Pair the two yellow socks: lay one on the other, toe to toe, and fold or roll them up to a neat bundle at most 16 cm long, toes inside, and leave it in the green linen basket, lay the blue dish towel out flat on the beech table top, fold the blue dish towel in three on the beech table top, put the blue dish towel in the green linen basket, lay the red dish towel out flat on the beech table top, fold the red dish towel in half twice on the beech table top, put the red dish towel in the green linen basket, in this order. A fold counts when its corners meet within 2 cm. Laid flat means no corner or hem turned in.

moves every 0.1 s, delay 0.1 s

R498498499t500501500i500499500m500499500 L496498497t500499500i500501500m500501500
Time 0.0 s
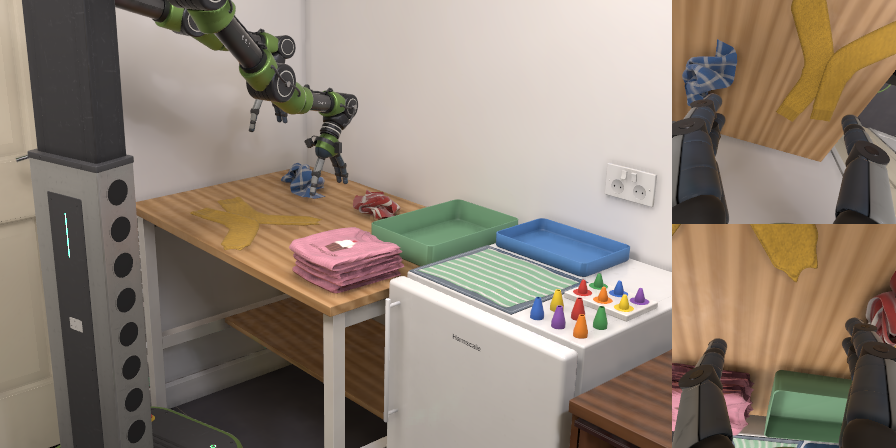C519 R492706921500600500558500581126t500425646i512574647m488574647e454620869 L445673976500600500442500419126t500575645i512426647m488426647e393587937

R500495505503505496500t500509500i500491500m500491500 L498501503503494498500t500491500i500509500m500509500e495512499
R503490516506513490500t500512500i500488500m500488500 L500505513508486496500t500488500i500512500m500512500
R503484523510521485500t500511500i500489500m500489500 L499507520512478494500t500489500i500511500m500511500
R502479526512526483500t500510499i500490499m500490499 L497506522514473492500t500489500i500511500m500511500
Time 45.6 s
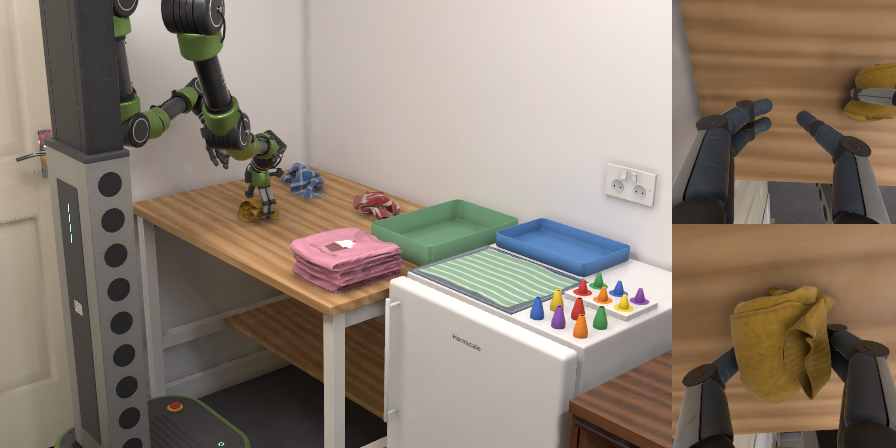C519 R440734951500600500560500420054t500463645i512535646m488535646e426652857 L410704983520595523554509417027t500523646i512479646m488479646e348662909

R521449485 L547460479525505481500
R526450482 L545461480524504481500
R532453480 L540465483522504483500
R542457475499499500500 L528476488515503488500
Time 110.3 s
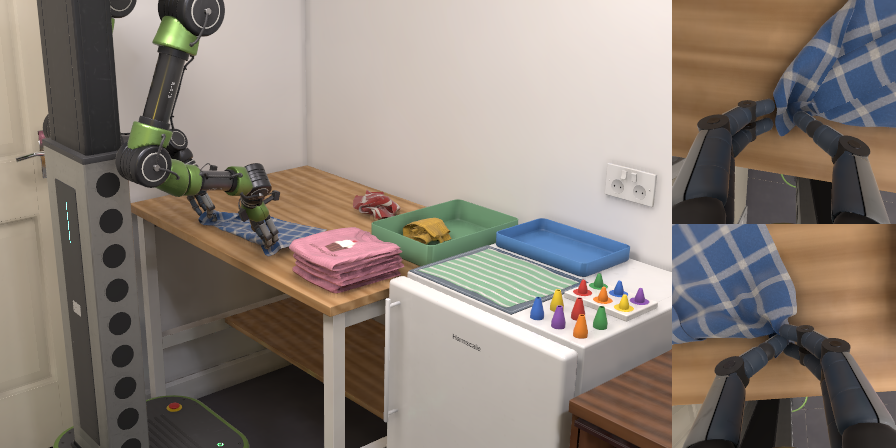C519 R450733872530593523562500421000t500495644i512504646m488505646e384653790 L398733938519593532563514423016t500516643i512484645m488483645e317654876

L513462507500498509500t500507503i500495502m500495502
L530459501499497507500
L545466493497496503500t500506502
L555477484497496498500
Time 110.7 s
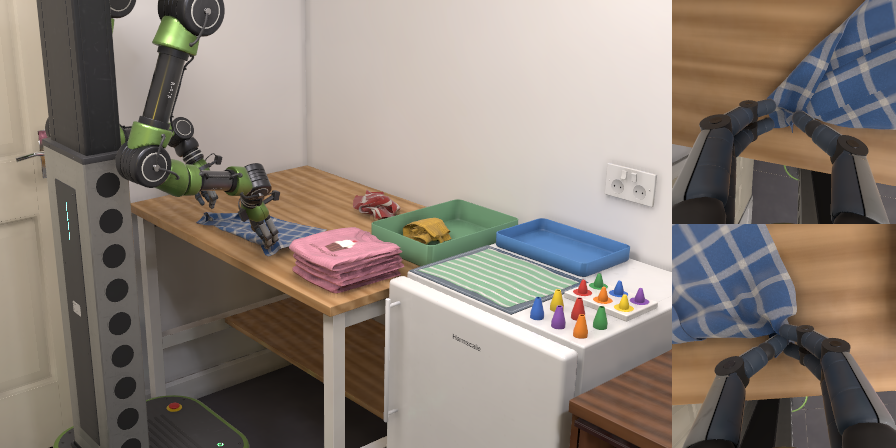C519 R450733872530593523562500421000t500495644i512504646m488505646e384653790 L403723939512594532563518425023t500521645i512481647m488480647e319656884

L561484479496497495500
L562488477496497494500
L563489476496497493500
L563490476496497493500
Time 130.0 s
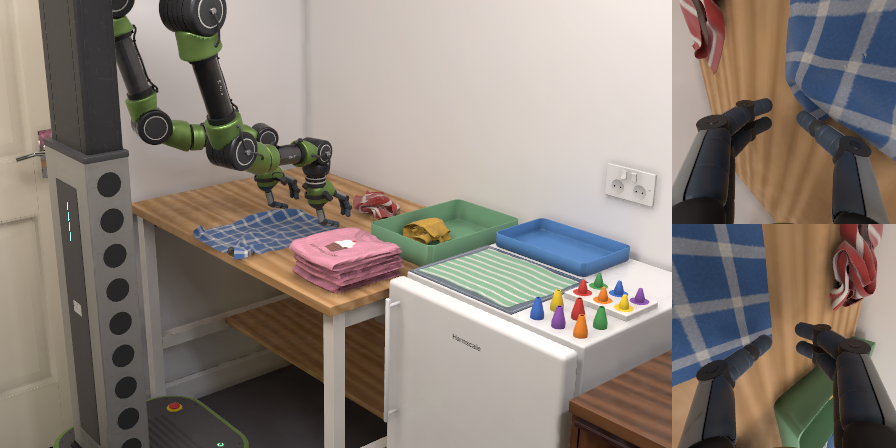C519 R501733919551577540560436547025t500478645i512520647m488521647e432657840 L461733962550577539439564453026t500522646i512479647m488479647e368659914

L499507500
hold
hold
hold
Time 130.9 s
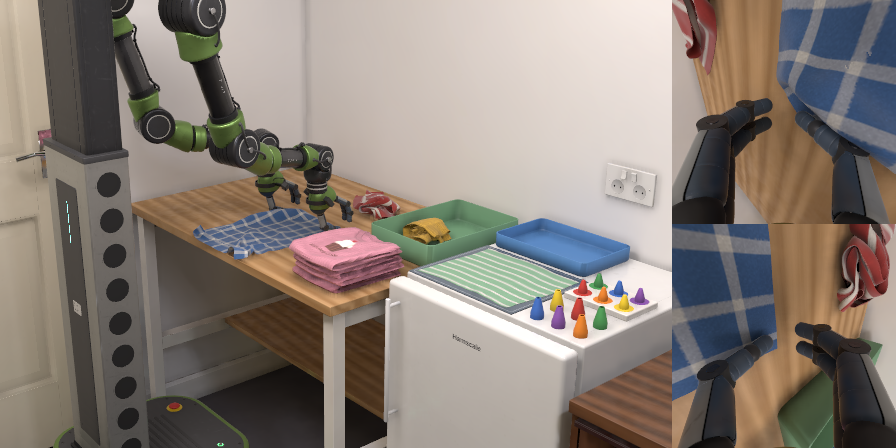C519 R502736920551576539560436547024t500479645i512520647m488521647e433657841 L462736963551577539440564453024t500520645i512479647m488479647e369658914

R514501510t500497501 L519500532t500503501
R517501512 L522501535
R522501516 L525501534
R526501519 L528501533t500504501
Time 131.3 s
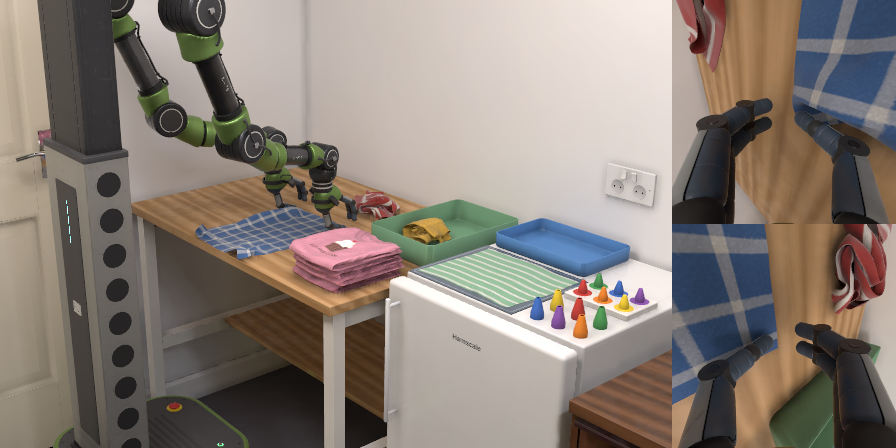C519 R507736923551576539560436547024t500479645i512520647m488521647e438654846 L469736973551577539440564452024t500520645i512479647m488479647e379654921

R529501522t500496502 L530500531501500500500
R529501522t500495502 L529500529t500505501
R522500516 L521500521
Lt500506502
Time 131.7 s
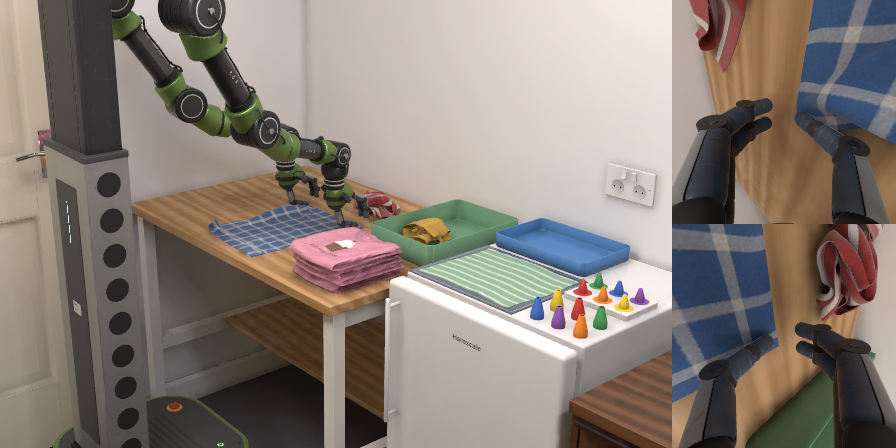C519 R516736930551576540560436547023t500480645i512520647m488521647e447646857 L478736983551576540440565453024t500521645i512479647m488479647e392645930

Rt500494502
Rt500494501 Lt500506502
hold
Rt500494501
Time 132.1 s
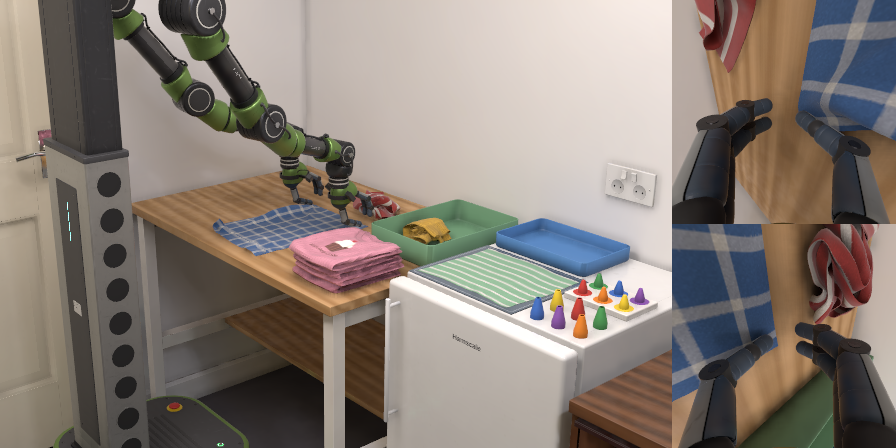C519 R517735931551576540560435547024t500479645i512520647m488521647e449645858 L479736984551576540440565453025t500522645i512479647m488479647e394643931

R502501495t500494501 L501502496t500506501
R507501489 L506502491
R512502484t500494501 L511501486
R515502480 L514501482
R515502479 L515501481
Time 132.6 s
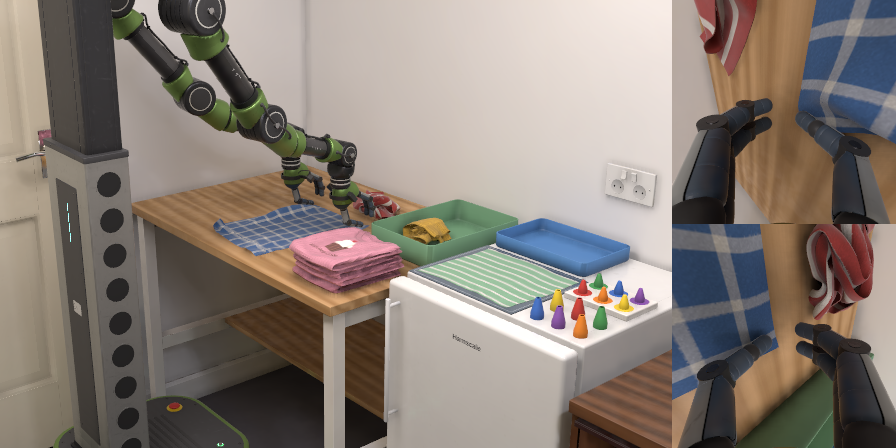C519 R520735928551576540560435547025t500478645i512520647m488521647e450645856 L482736981551576540440565453026t500522645i512479647m488479647e397642931

R516502478 L516501480
R512502482 L513501483t500506502
R508501487
hold
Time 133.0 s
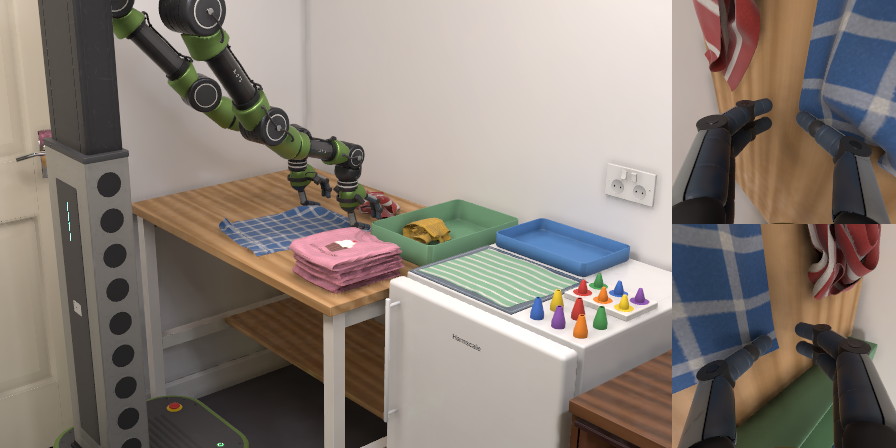C519 R525735923551576540561435547025t500478645i512520647m488521647e451646853 L487736976551576540440565453026t500522645i512479647m488479647e401639930

hold
hold
hold
R490486492t500487501i500508500m500507500
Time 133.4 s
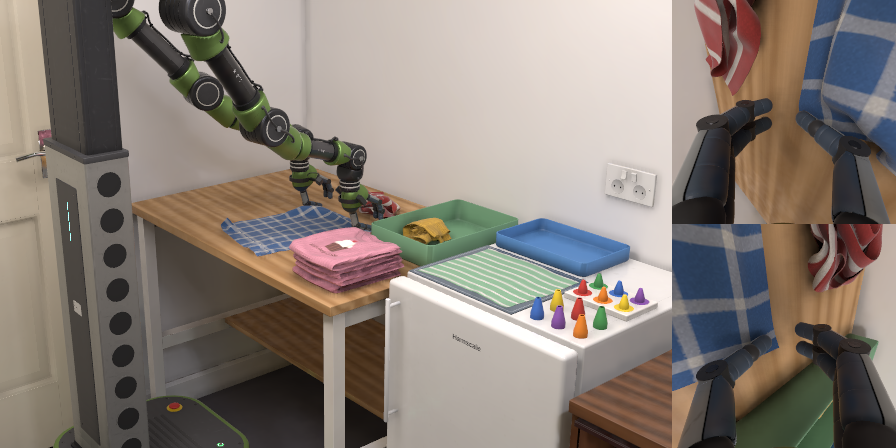C519 R525735922551576540560435547026t500478645i512520647m488521647e451646853 L487736976551576540440565453026t500522645i512479647m488479647e401639930

R480472485t500485501
R464468476t500487501 L498501498
R451475469500500500500t500500499i500503500m500503500 Lt500507502
R440486464t500506499
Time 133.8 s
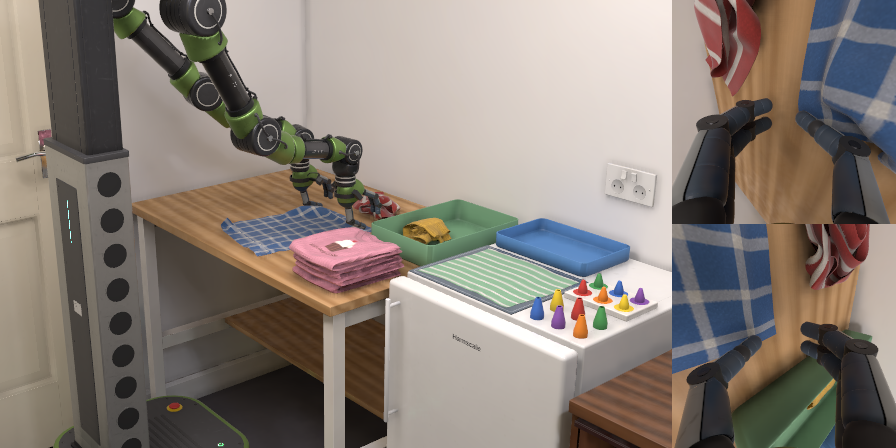C519 R519728918551577539561436547046t500464646i512528647m488527647e439655842 L487736976551576540440564453026t500522645i512479647m488479647e401639930

R436493463
R434496462499500501500
R434497461t500502500
R434498461 Lt500507501
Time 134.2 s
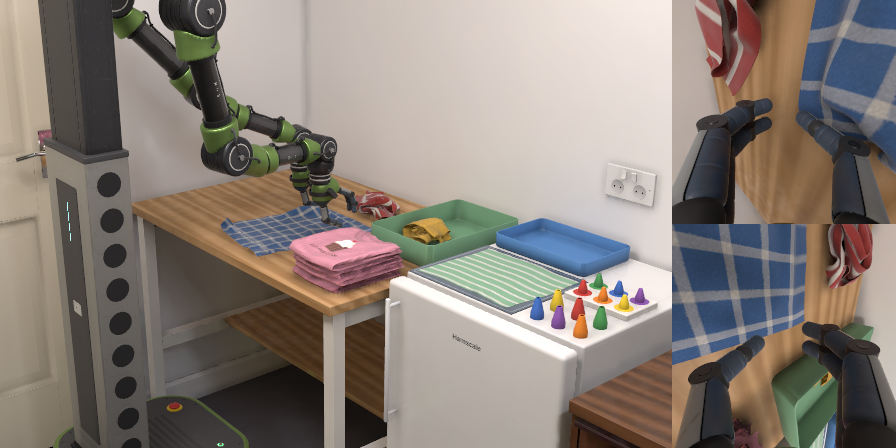C519 R499726906550577539561436547040t500470645i512528647m488528647e422661827 L487735976551576540440565453026t500522646i512479647m488479647e401639930

R434498461
R434498461
R434498462
R434498462499499501500
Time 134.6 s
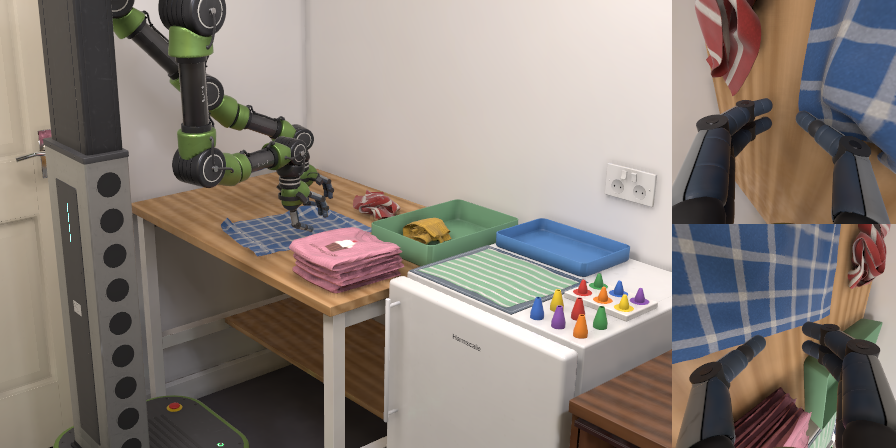C519 R477725894550577538561437547040t500471645i512528647m488528647e408662809 L487736976551576540440565453026t500522645i512479647m488479647e401638930

R435498462
R435498462
R436498462500500501500
R435498462500500501500
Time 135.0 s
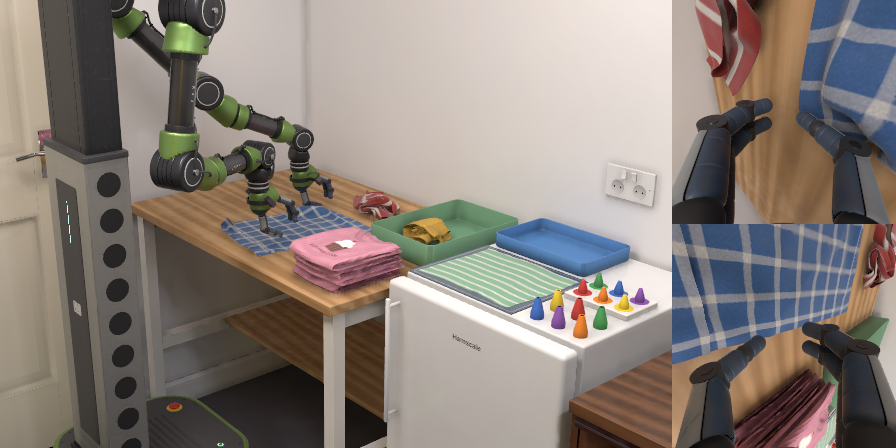C519 R456725882549578538561438548040t500471645i512528647m488528647e401657790 L487735976551576540440565453026t500522645i512479647m488479647e402638930

R436499462
R450499470
R470499481
hold
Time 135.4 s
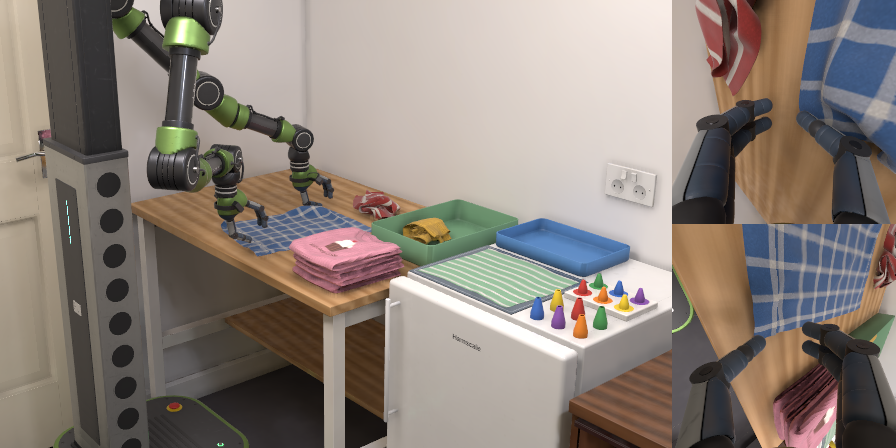C519 R437724870549578538562438548040t500471645i512528647m488528647e406652774 L487735976551576540440565453027t500523645i512479647m488479647e402638930

hold
R498500500
hold
R503501503498500502500 Lt500505502
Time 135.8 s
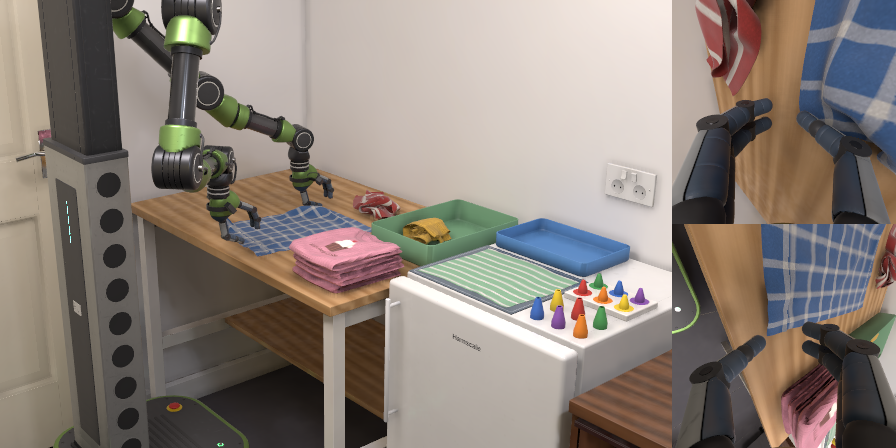C519 R436724869549579538562438548040t500471645i512528647m488528647e407651773 L487735976551576540440565453027t500523645i512479647m488479647e402638930

R517506511493500508500
R532511519489500514500
R543514525486500518500
R544515525486500519500 Lt500505501
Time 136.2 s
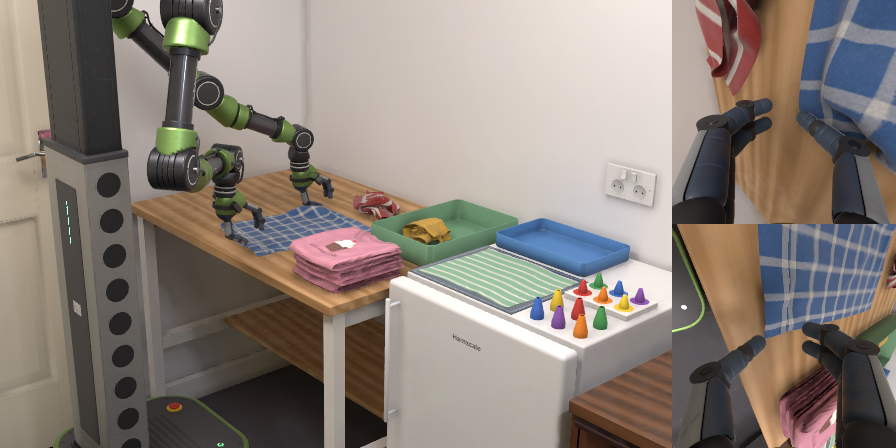C519 R442727873541585532567448553040t500471645i512528647m488528647e401657788 L487735975551576540440565453026t500522646i512479647m488479647e402638930

R534516519489500515500
R522517512493500509500
R510517505
R503516501 Lt500506501
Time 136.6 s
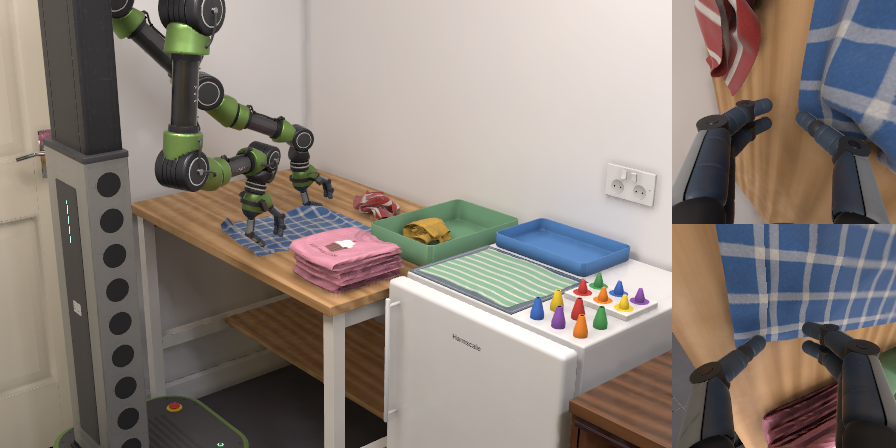C519 R452733879527594522574465558040t500471645i512528647m488528647e406661804 L487736976551577540440564453025t500522646i512479647m488479647e401638930

R500511500
hold
hold
hold
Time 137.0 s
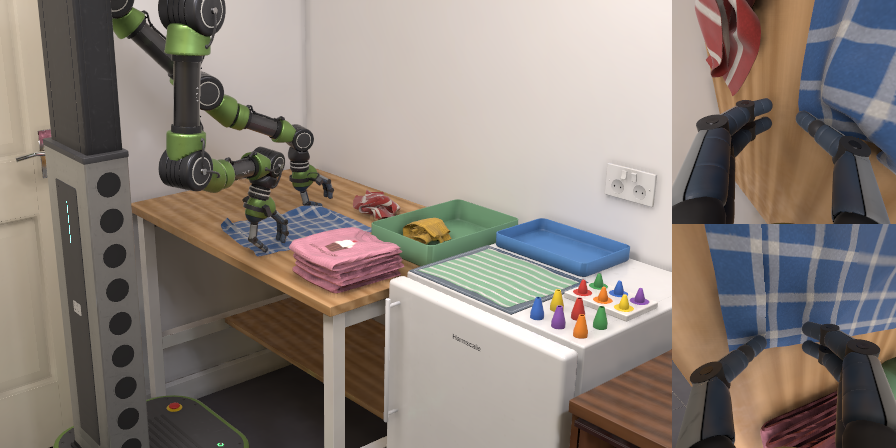C519 R452736879526594521574467558038t500472645i512528647m488528647e406661805 L487735976551576540440565453026t500522645i512479647m488479647e402638930

Lt500506501
R500501500t500498501
hold
R497500493t500497501
R493501485
R490501476
R488501471t500496501
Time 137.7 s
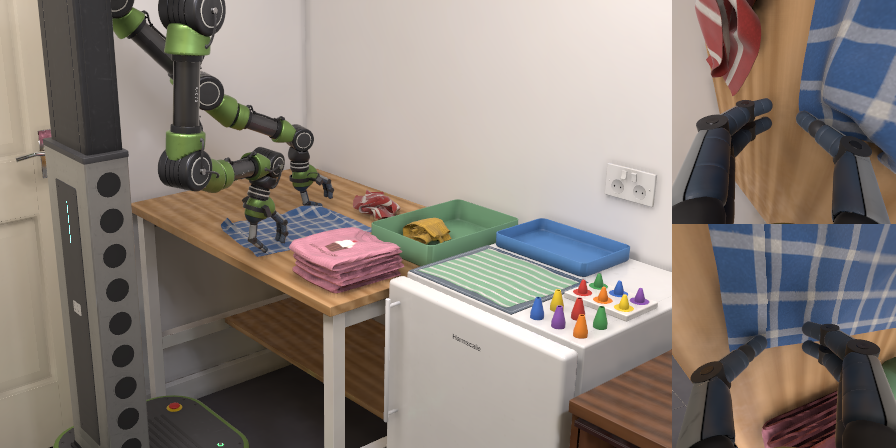C519 R452736877526594521574466558038t500473645i512528647m488528647e404660802 L487736976551576540440565453026t500522645i512479647m488479647e402638930

R488501470
R489501469t500495501
R490501468 Lt500506502
R491501468
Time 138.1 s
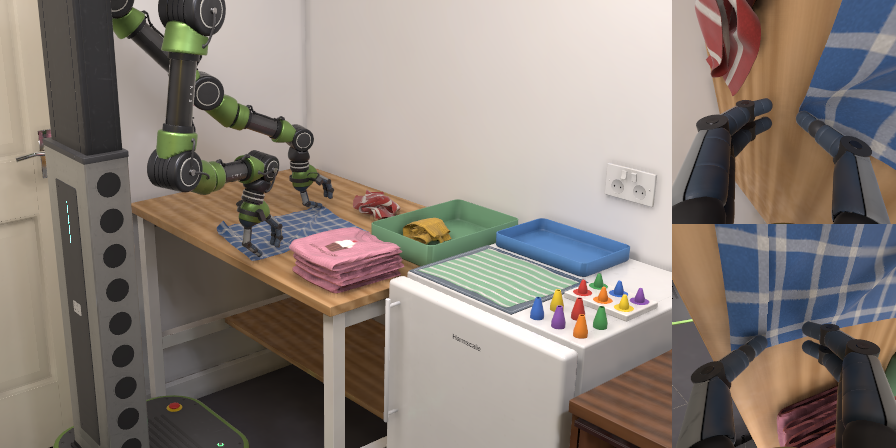C519 R448736867526594521574466558038t500473645i512528647m488528647e399658795 L487736976551576540440565453026t500522645i512479647m488479647e402638930

R493501475t500494501
R495501484
hold
Rt500494501
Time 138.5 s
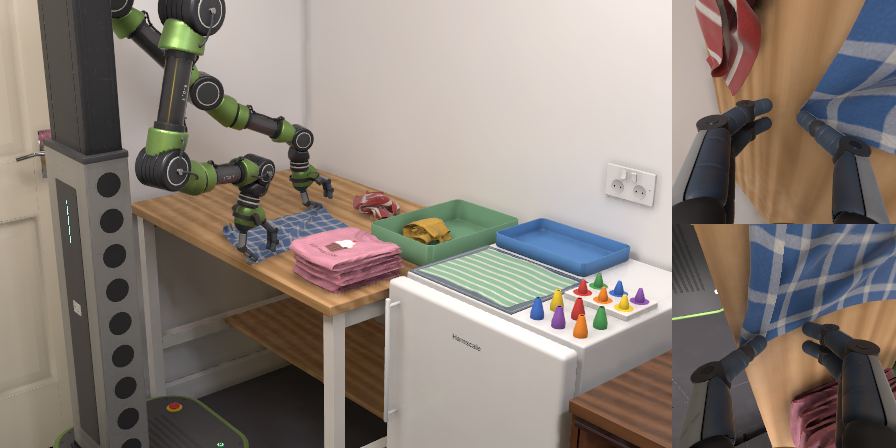C519 R446736860527594521574466558038t500472645i512528647m488528647e395657791 L487735976551576540440565453026t500522646i512479647m488479647e402638930

hold
Rt500493501 Lt500505501
R498499498 L497499498t500511501i500494500m500494500
R497493498500500499500 L491491493t500514501i500493500m500493500
R495486498 L485482489t500515501
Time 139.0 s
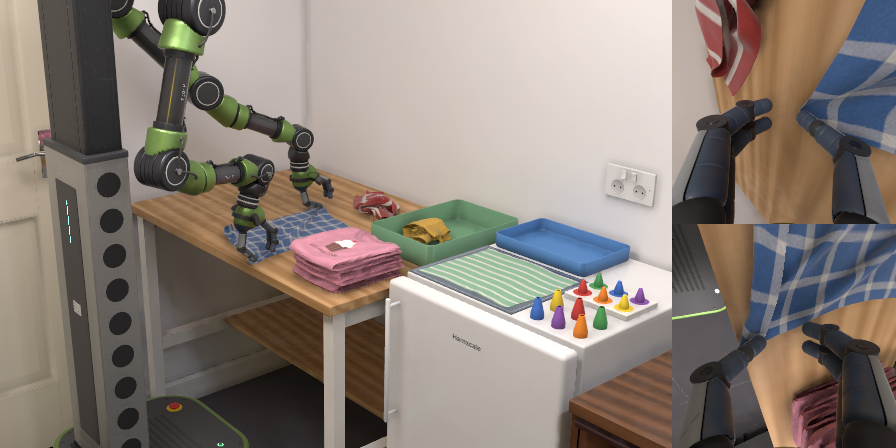C519 R446735860527594521574466558042t500469646i512528647m488528647e394657791 L487735975551576540440565453034t500527646i512475647m488476647e400640929

R494480499501500499500 L480475485t500512500
R493478500501500498500t500502500 L475471482500500500500t500505500
R494482501502500497500t500505499 L461477472500500501500t500495499
R495488501503500496500 L446485462499500501500t500492500
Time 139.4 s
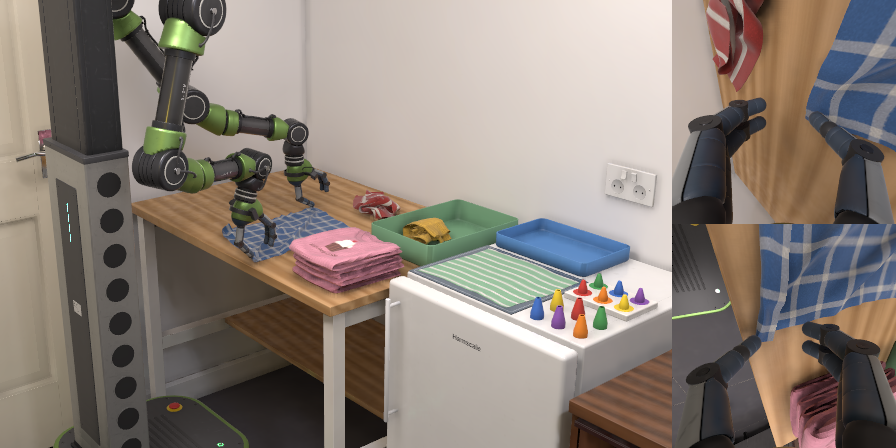C519 R445729860528593522573464558043t500467646i512528647m488528647e393655788 L479727970550577540439564453047t500537646i512472647m488472647e386651922

R496492502504500495500 L435492454499500501500
R496494503505500495500 L430495451499500501500t500496500
R496495503505500494500t500501500 L429496450499500501500
R495495504504500494500 L428496450499500501500
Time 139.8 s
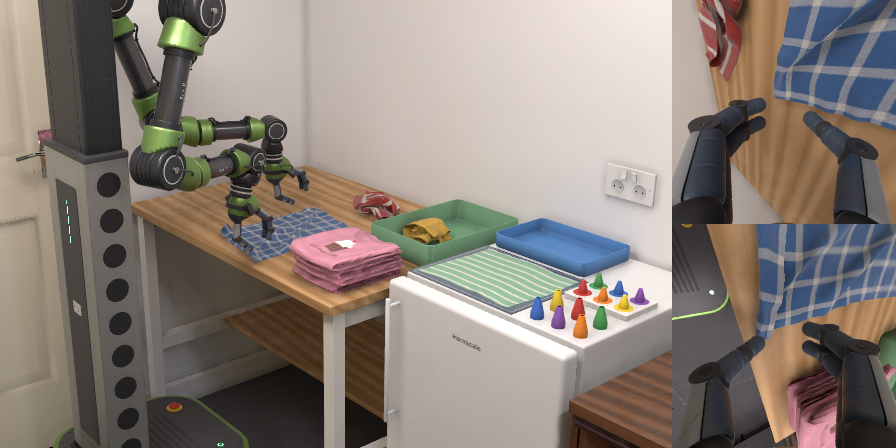C519 R444727861533591526572459556040t500470645i512528647m488528647e393654784 L461725957549578539439563452041t500530646i512472647m488472647e362660910

R495495504504500494500 L429496450499500502500
R495495505504500495500 L428496450
R496495504504500495500 L428496450499500502500
R496495505505500495500 L428496450
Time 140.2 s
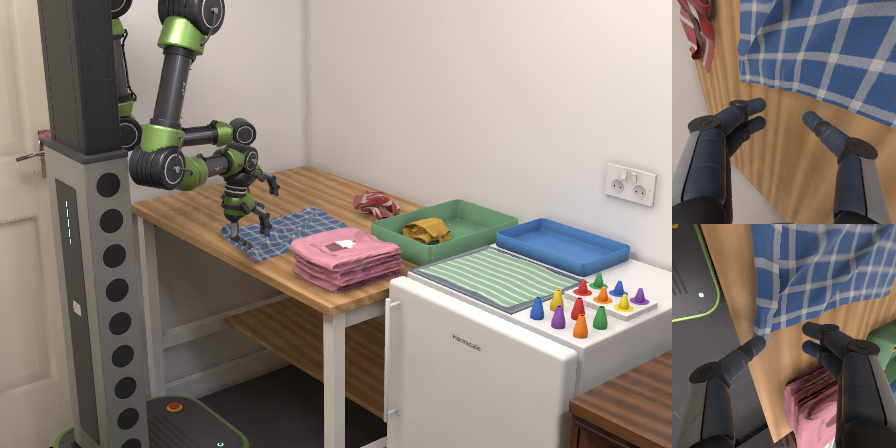C519 R443726862538588530569452554040t500471645i512528647m488528647e394652779 L439724941548579538437561451040t500529646i512472647m488472647e338662901

R495495505505500494500 L429496450499500501500
R495496504504500494500 L429497451499500501500
R495496504504500495500 L430497451498500501500
R496496505504500495500 L435497455
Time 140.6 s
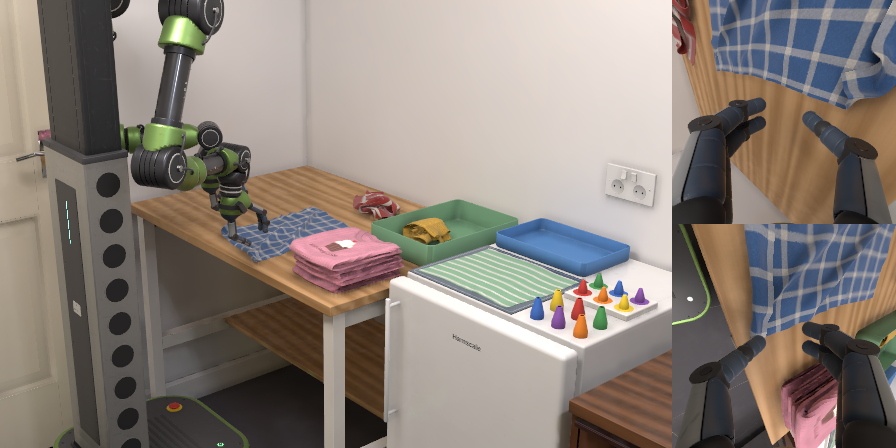C519 R441724864544583534566445552040t500471645i512528647m488528647e397651775 L416723925547580537437560451040t500529646i512472647m488472647e314657899

L454498469499500501500
R498498502 L474499484
hold
hold
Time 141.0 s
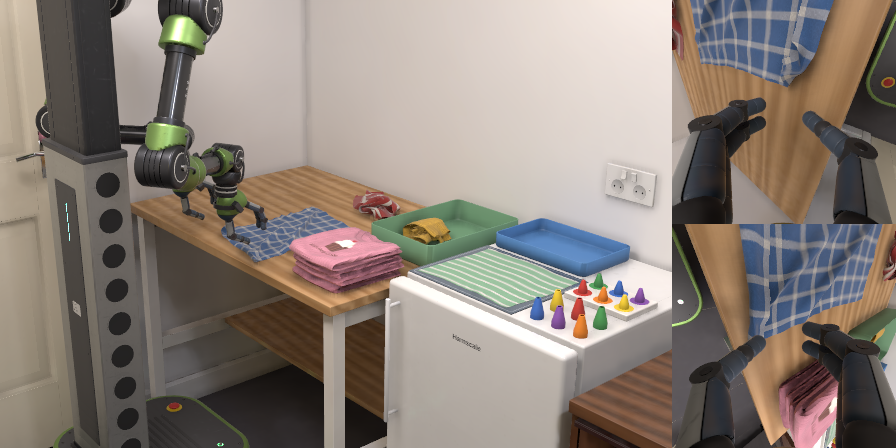C519 R440723865547581536564441550040t500471645i512528647m488528647e399650774 L402723915546581537436559450040t500529646i512472647m488472647e303652903

hold
R503501501500500501500 L504501501499501501500
R514505510497500505500 L521506507496501505500
R528511520493500509500 L541511516492500509500
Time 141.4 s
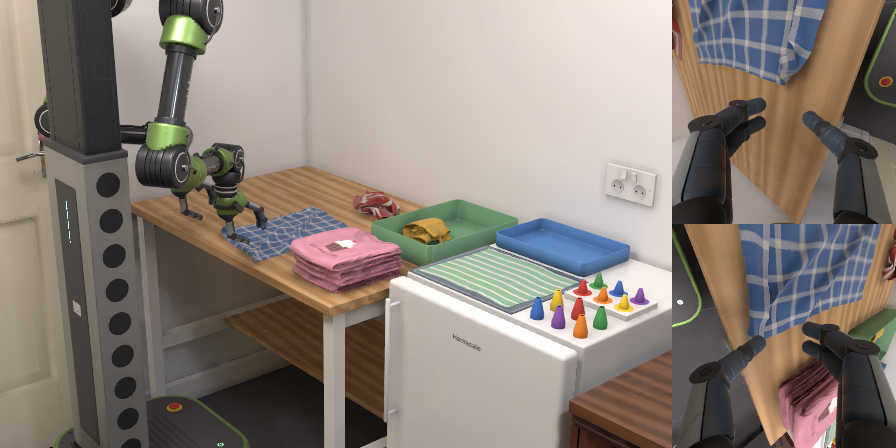C519 R441723865546581536564442550040t500471645i512528647m488528647e398651776 L402723915546581536436558450040t500529646i512472647m488472647e305653902

R540514527490500513500 L558515523490500513500
R545517530489500515500 L564517526489500514500
R541518527490500514500 L559518524489500513500
R534520522491500511500 L548520520491500511500
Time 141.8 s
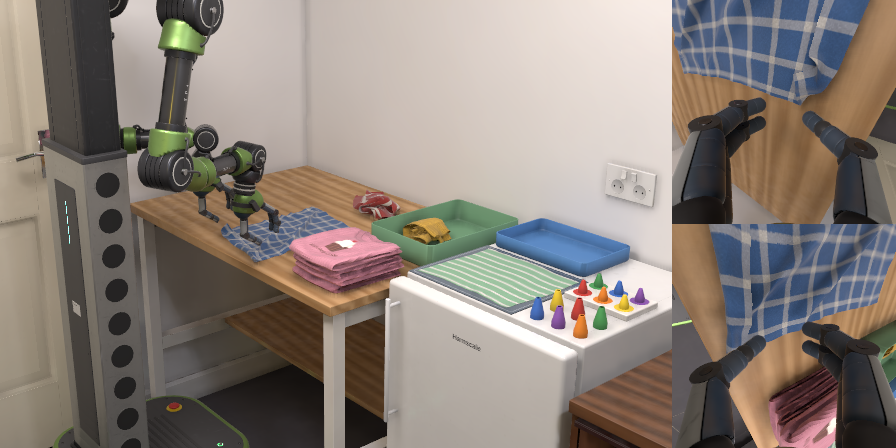C519 R452728873535590527571456555040t500471645i512528647m488528647e401659798 L419728921535590527429544445040t500529646i512472647m488472647e332661901

R521521514494500507500 L530521512494500507500
R510520507 L514520506
R502514501 L504515501
R499508500 L500508500
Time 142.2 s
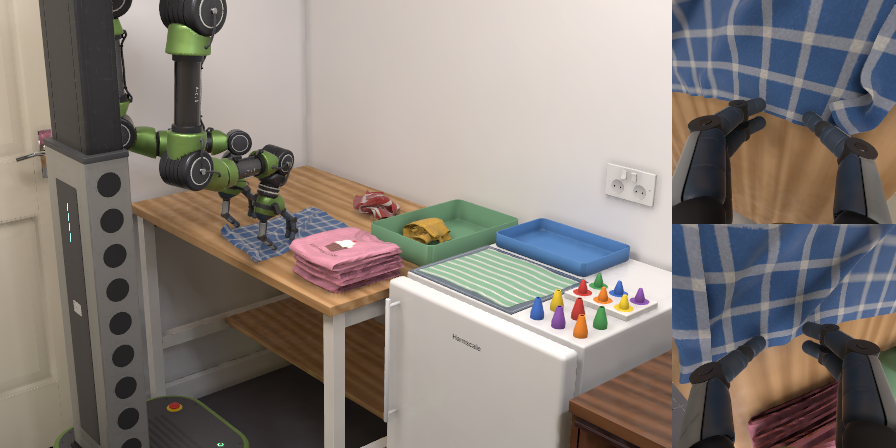C519 R459735878527594521574466558040t500471645i512528647m488528647e407661808 L429735926527594520426534442040t500529646i512472647m488472647e344662903

hold
R500501500
Lt500501500
hold
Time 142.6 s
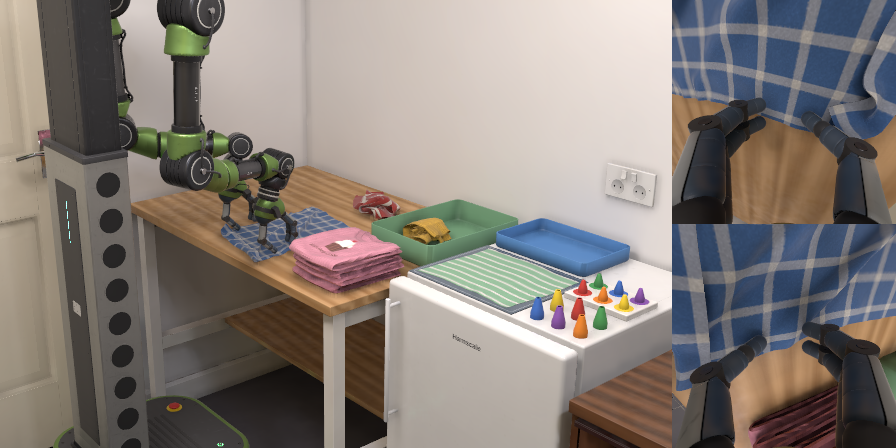C519 R459736877527594521574466558038t500472645i512528647m488528647e407661808 L429736925527594520426534442039t500528646i512472647m488472647e345662903

Rt500498501
R500501500 L500501500501500500500t500502500
R495501497 L493501497
R488501492 L482501493
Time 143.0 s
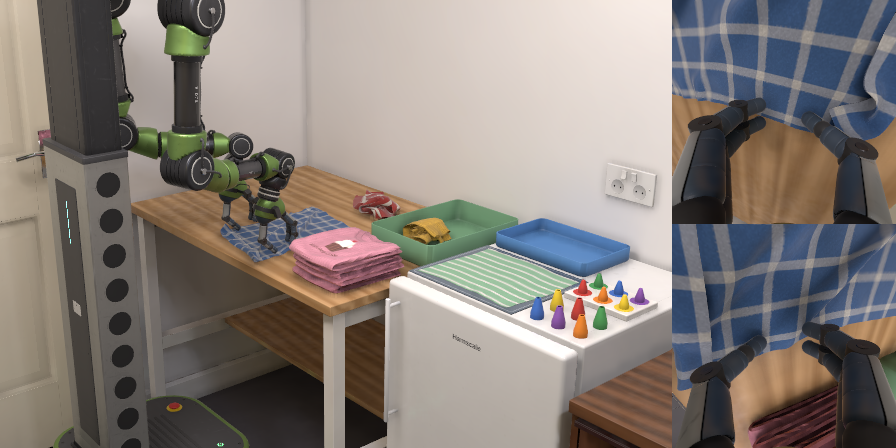C519 R459736877527594521574466558038t500473645i512528647m488528647e407661808 L428736925526594521426534442039t500528645i512472647m488472647e345662903

R480501487t500497501 L471501489
R474501484 L464501486t500503501
R471501482t500495501 L461501484
R471501482t500494501 L461501484
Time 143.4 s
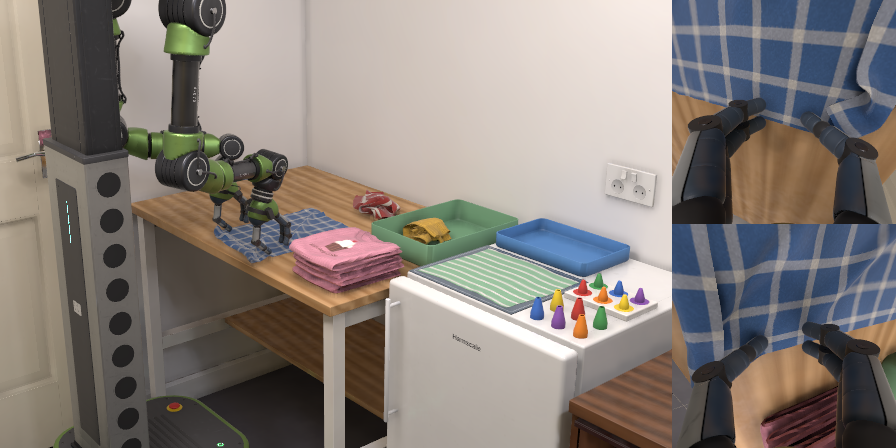C519 R453736873527594521574466558037t500474645i512528647m488528647e403660802 L420736922527594521426534442038t500527645i512472647m488472647e335661901

R472501482 L461501484t500505502
R473501482t500494501 L461501485
R473502482t500493501 L461502485
R472502481 L461502485t500507501
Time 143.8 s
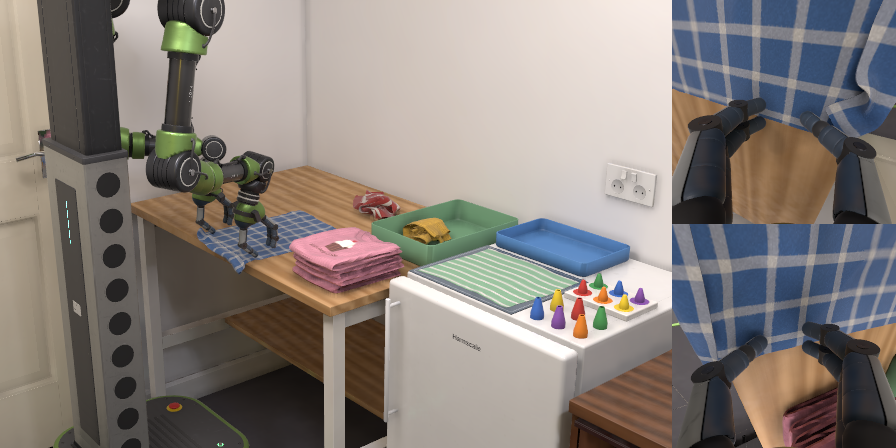C519 R444736868527594521574465558038t500473645i512528647m488528647e400658794 L408736917527594521426534442037t500526645i512472647m488472647e323659899

R476502484t500493501 L466502487
Rt500492501 L477502491t500508501
Lt500509501
Rt500492501
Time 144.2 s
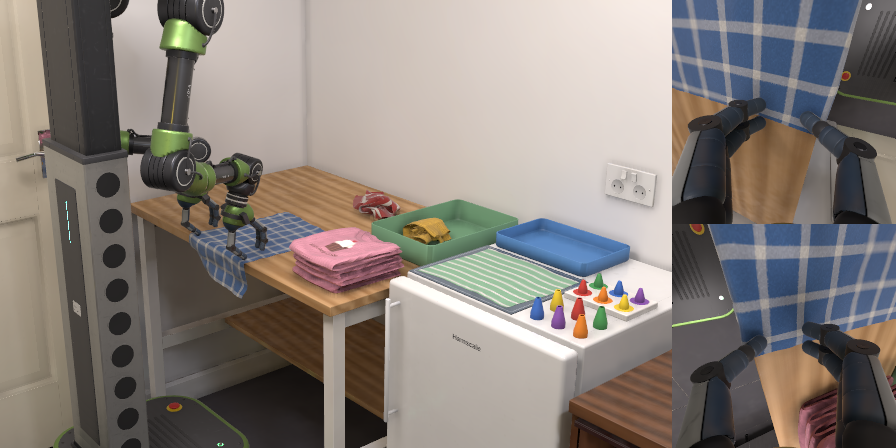C519 R438736864527594521574465558038t500472645i512528647m488528647e399657788 L400736914527594521426534442037t500527645i512472647m488472647e316657898

R498502498
Lt500509502
Rt500492502 Lt500510502
hold
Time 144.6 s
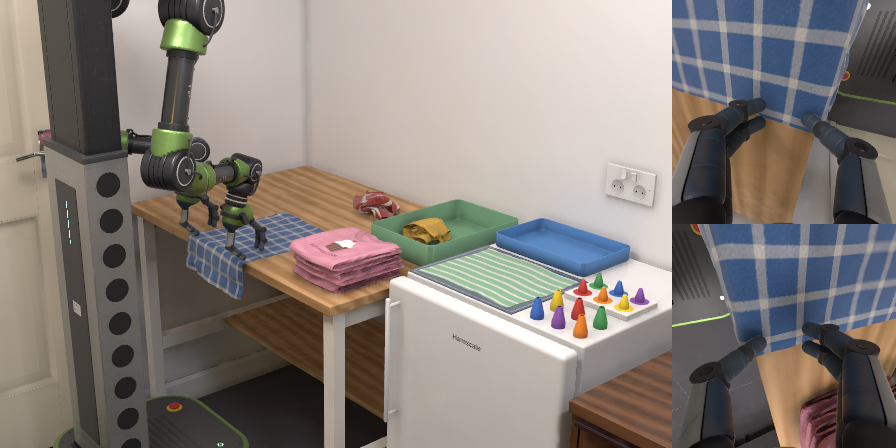C519 R438736864527594521574466558039t500472645i512528647m488528647e399656788 L400736914527594521426534442038t500527645i512472647m488472647e316657898

hold
Lt500510502
Rt500491501 Lt500511502
hold
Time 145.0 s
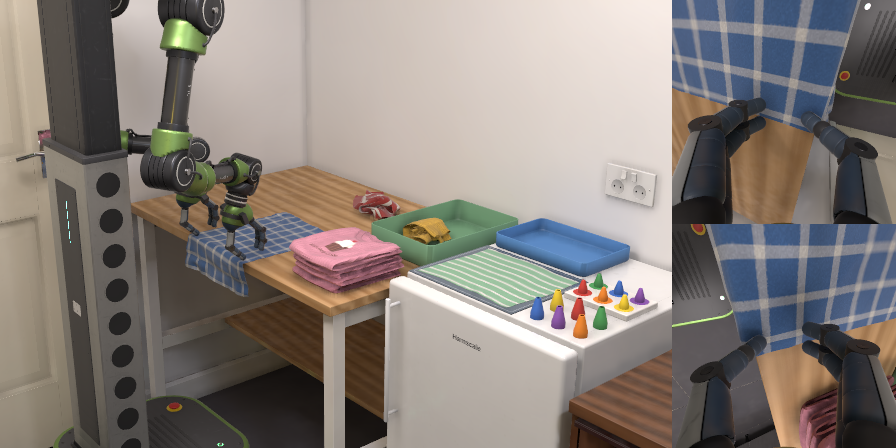C519 R438736864527594521574466558039t500472645i512528647m488528647e399656788 L400736914527594521426534442039t500528645i512472647m488472647e316657898

hold
Lt500511502
hold
Lt500512502
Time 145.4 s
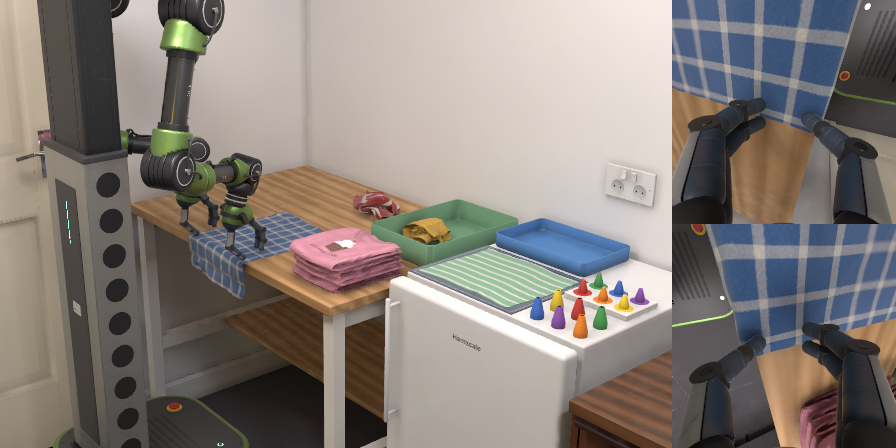C519 R438736864527594521574466558039t500471645i512528647m488528647e399656788 L400736914527594521426534442039t500528645i512472647m488472647e316657898

Rt500491502
hold
hold
hold
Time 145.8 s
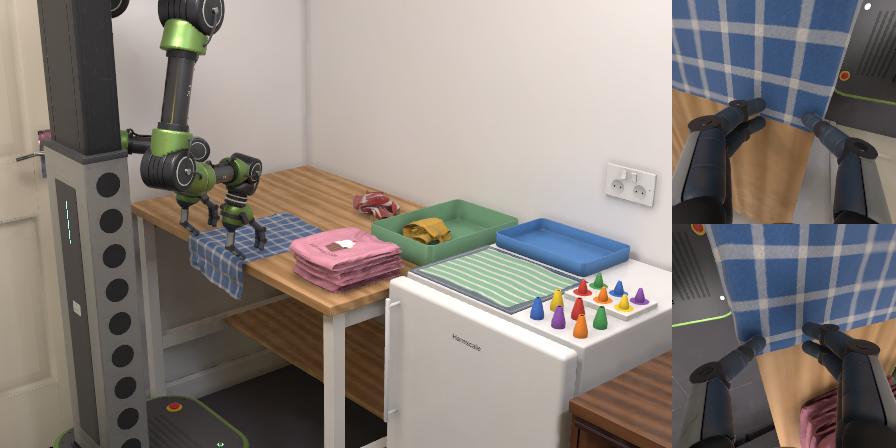C519 R438736864527594521574466558039t500471646i512528647m488528647e399656788 L400736914527594521426534442039t500528645i512472647m488472647e316657898

hold
R507483505504500495500t500502501i500494500m500495500 L506483506505500494500t500499501i500505500m500506500
R518466514507500490500t500504500 L517466514508500490500t500496500
R533463528509500488500t500507499m500495500 L534463525510500488500i500505500
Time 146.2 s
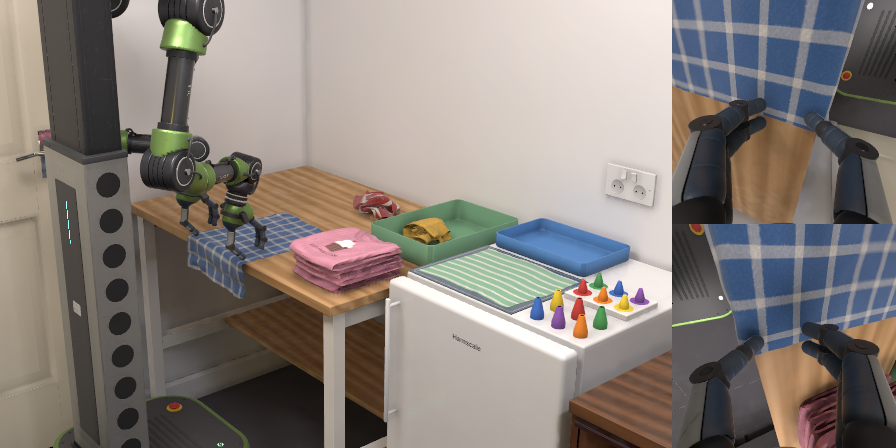C519 R440732866531592524573461557036t500471647i512525647m488525647e398656787 L402732916531592524427539444037t500530646i512475647m488476647e314657898

R545473538508500489500i500499500m500499500 L547472535508499489500t500493499i500504500m500503500
R554485545506500491500t500508498i500495499m500495499 L557484542507499491500t500493498i500505499m500505499
R559492549505501493500t500503500i500498500m500498500 L562490546506500492500t500497500i500502500m500501500
R561494550505500493500t500506499i500495499m500495499 L563493547506500493500
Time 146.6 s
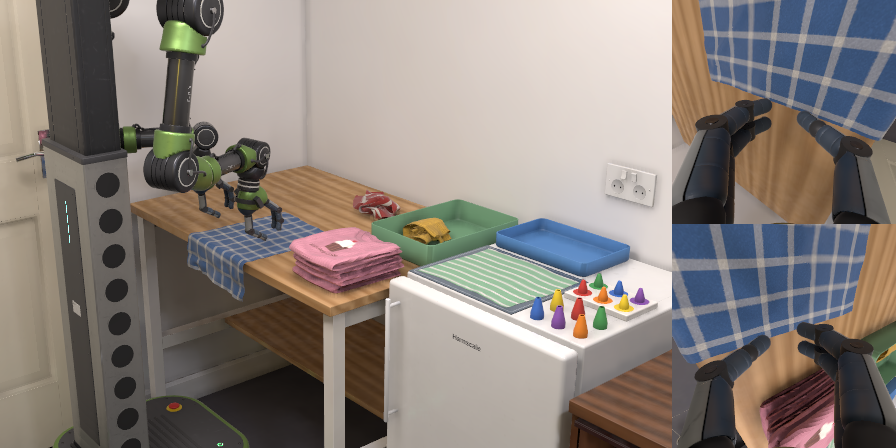C519 R456725879540586531568449553025t500479645i512521646m488521646e402659798 L418725928540586531432551447024t500521645i512480646m488480647e325660898

R560494550506500493500t500499500i500501500m500500501 L563494546506500493500
R559494549506500492500t500499500i500501500m500501500 L562494545506500493500m500499500
R555494546505500493500t500498501 L558494542506500493500
R540495533504500495500m500501500 L542494531
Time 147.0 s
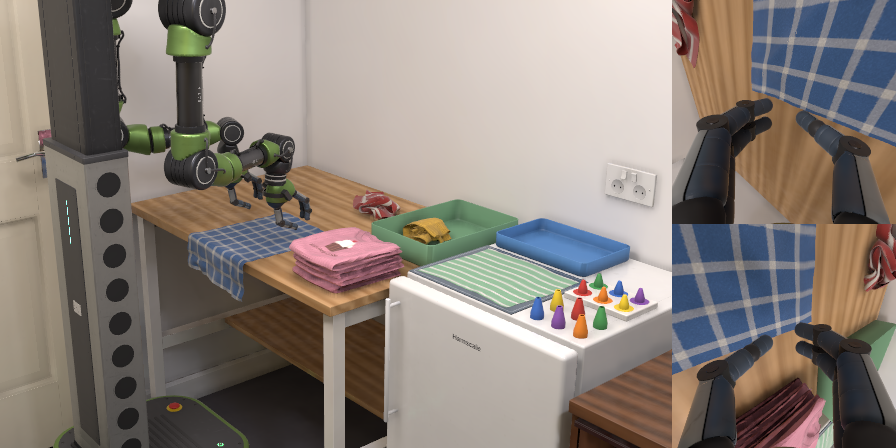C519 R476723895546581536564441550025t500478645i512521646m488521647e411662814 L439723943547581536437559450026t500522646i512479647m488479647e343662903

hold
R508498506
hold
L499499499
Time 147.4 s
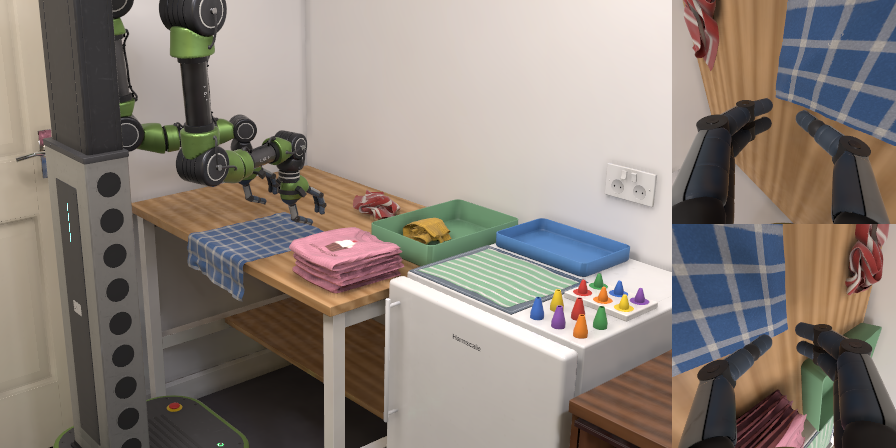C519 R481723900548579538562439549026t500478646i512521646m488521647e414662818 L445722947548579538438562452026t500522646i512479647m488479647e348662904

hold
hold
R512507507501500499500 L513507510501500499500
R523513513501500498500 L525514519
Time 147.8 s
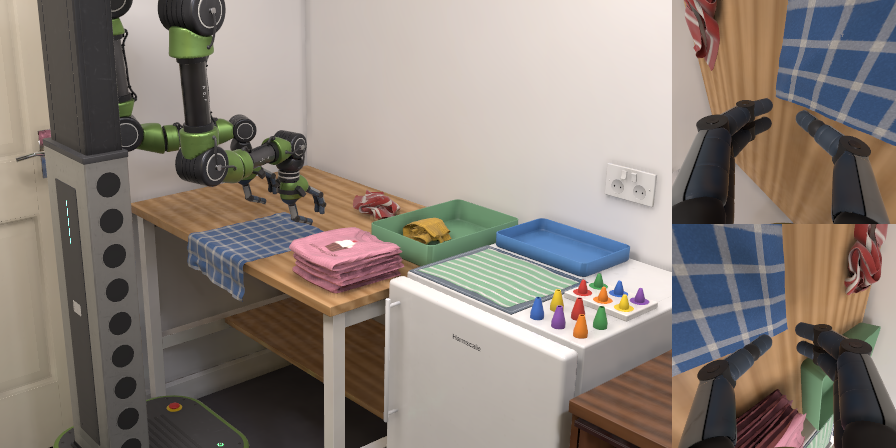C519 R482723901548579538562439548026t500478646i512521646m488521647e415662819 L446723948549578538438562452026t500522646i512479647m488479647e349662905

R531519517502500497500 L535520527501500498500
R532521517 L537522528501500498500
R525521514501500498500 L528521522501500498500
R516519508 L517519513
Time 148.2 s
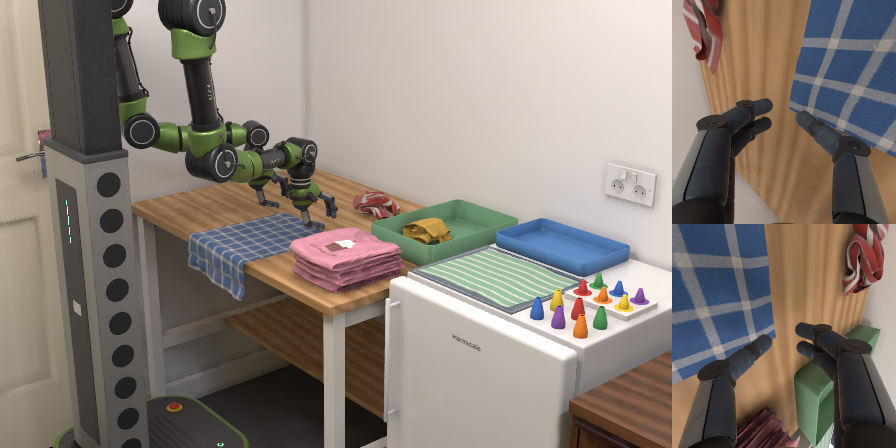C519 R492730906550577539561436547026t500478646i512521646m488521647e421661826 L457730956550577539439564452026t500522646i512479647m488479647e361660910

R507518503 L507518505
R501516500 L502516501
R499512500 L500512500
hold
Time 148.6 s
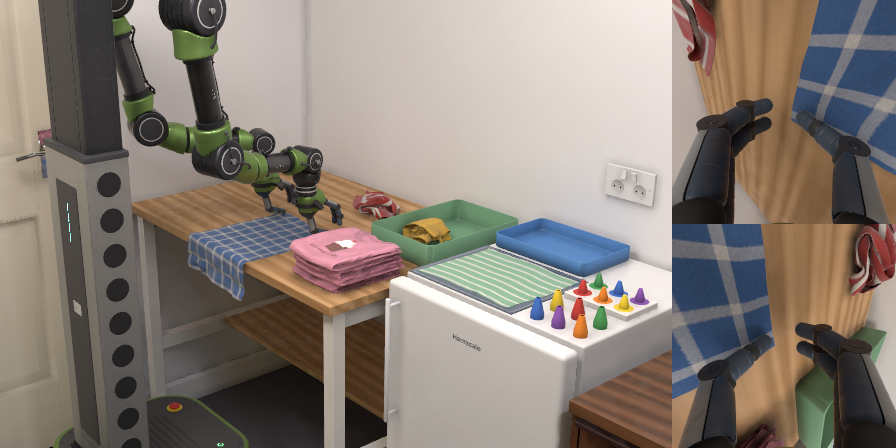C519 R494735907551577539560436547026t500478646i512521646m488521647e423661828 L459735958551577540440564453026t500522646i512479647m488479647e364660911

hold
Rt500499500
Rt500498500
Lt500502500
Rt500497501
R500500499501500500500 Lt500503501
R505501503t500496501 L504501504
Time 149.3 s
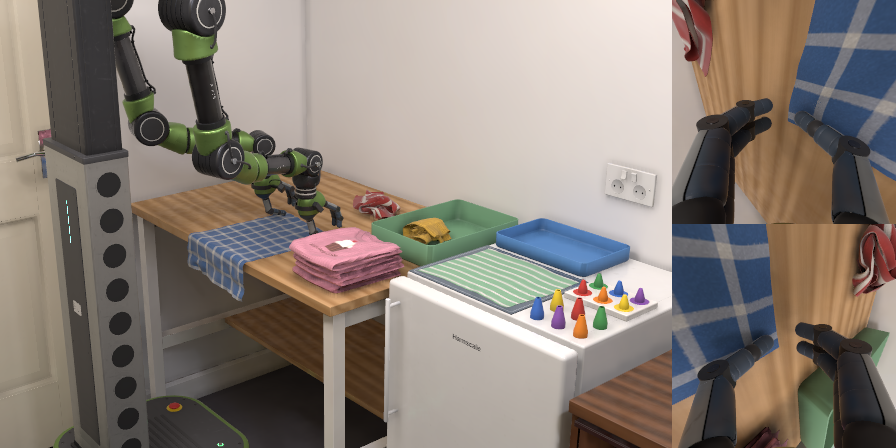C519 R494736907551577539560436547024t500480645i512521646m488521647e423661829 L459736958551577539440564453024t500521645i512479647m488479647e364660911

R515501511 L512501511t500504501
R524501519500500500500t500496501 L520501518
R530501524 L525501522
R532501525t500495501 L528501524t500504501
